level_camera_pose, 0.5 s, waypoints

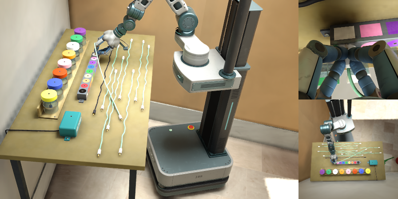R -235 982 1715, -67 74 3, -60 -53 -60, 9, tips 0 -12 155, 10 0 154, 0 16 157, -19 0 157. Base. Camera 1049, 4 61 79, 100 -6 0
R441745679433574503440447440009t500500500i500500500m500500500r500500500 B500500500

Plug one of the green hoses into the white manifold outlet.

R441748679433574503439448440000t500508496i488500493m500481489r521500489
